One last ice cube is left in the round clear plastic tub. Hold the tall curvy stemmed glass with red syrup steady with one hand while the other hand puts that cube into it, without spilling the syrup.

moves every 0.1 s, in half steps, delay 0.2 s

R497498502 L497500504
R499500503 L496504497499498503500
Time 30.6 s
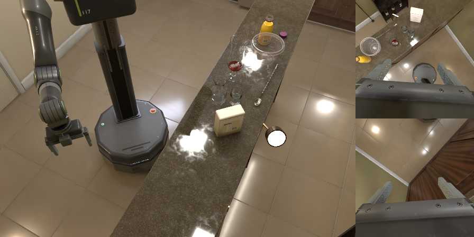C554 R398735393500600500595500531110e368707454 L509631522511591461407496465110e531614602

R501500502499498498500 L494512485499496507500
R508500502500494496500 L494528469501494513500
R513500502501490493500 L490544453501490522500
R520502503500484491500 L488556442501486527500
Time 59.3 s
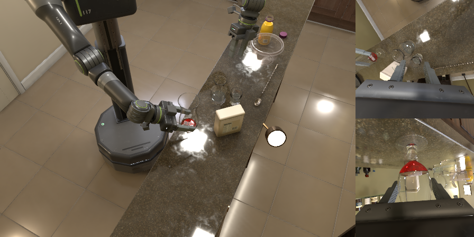C554 R506735423587547516482500598073e408697468 L550709485479594475580532551042e549682567

L466474527515474518500
L466474527515474518500
L466474527515476518500
L464474526515476518500
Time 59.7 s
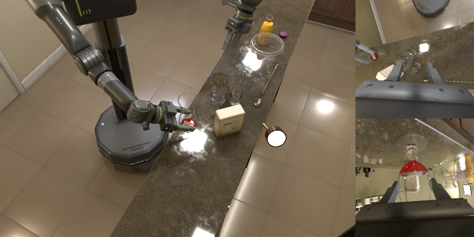C554 R506735423587547516482500598073e408697468 L543703490470593481563534569052e550677570

L464474526515474518500
L466474527515474518500
L466474527515476518500
L467476525513478517500
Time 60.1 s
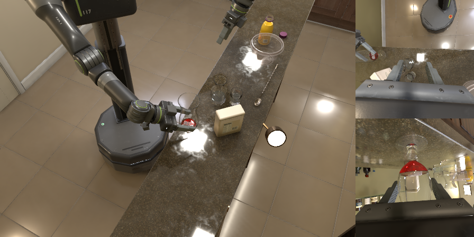C554 R506735423587547516482500598073e408697467 L535698496461591485543533584052e551670574

L471478523513480514500
L479482516508486509500
L487490511506492506500
L492494507502496504500
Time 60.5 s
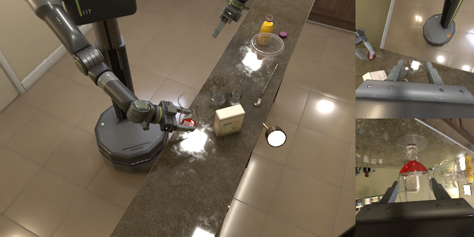C554 R506735423587547516482500598073e408697467 L529693500453587487525528593052e551661579

hold
hold
hold
hold
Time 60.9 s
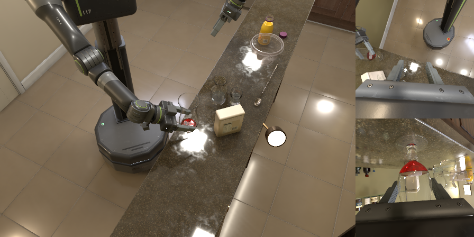C554 R506735423587547516482500598073e408697467 L528693500451586487522527594052e551659580

L497498505
L496500507
hold
hold
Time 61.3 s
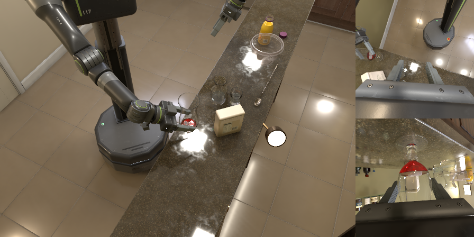C554 R506735423587547516482500598073e408697467 L529693501451586487522527594052e551659580

hold
R494496506500500500532 L490506510501500503500
R493496505 L479520516502502508500
R484490504 L463538527504504516500
